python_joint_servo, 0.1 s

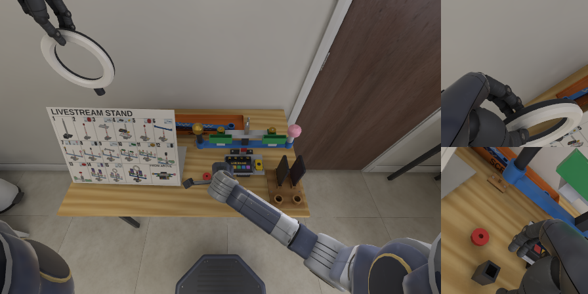R joints 19 16 -73 86 -16 -70 59, 431 10 99, -1 0 -100, 100 1 -1, 52, tips 15 13 125, 24 80 126, 6 81 125, -10 40 66, -21 39 59. L joints 55 97 -53 71 74 -92 14, 577 363 577, 0 0 -100, -100 -1 0, 16, tips 16 -30 125, 25 -61 126, 6 -61 125, -10 -43 56, -22 -42 51. Torso joints 714. Base. Head 0 55. Camera 106 2 804, 57 0 -82, 0 -100 0
right.servo_j([0.328, 0.274, -1.279, 1.506, -0.276, -1.223, 1.030])
right.gripper.move(0.052)
right.move_thumb(0.015, 0.013, 0.125)
right.move_index(0.024, 0.080, 0.126)
right.move_middle(0.006, 0.081, 0.125)
right.move_ring(-0.010, 0.040, 0.066)
right.move_little(-0.021, 0.039, 0.059)
left.servo_j([0.955, 1.701, -0.917, 1.240, 1.293, -1.605, 0.239])
left.gripper.move(0.016)
left.move_thumb(0.016, -0.030, 0.125)
left.move_index(0.025, -0.061, 0.126)
left.move_middle(0.006, -0.061, 0.125)
left.move_ring(-0.010, -0.043, 0.056)
left.move_little(-0.022, -0.042, 0.051)
torso.move(0.714)
base.move(0.000, 0.000, 0.000)
head.move(-0.001, 0.963)

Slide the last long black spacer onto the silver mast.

right.servo_j([0.286, 0.281, -1.281, 1.410, -0.296, -1.152, 1.104])
right.move_thumb(0.015, 0.014, 0.125)
right.move_index(0.024, 0.080, 0.125)
left.servo_j([0.955, 1.703, -0.916, 1.239, 1.294, -1.606, 0.239])
left.gripper.move(0.001)
left.move_thumb(0.020, -0.059, 0.114)
left.move_index(0.021, -0.043, 0.118)
left.move_middle(0.005, -0.052, 0.121)
left.move_little(-0.021, -0.042, 0.051)
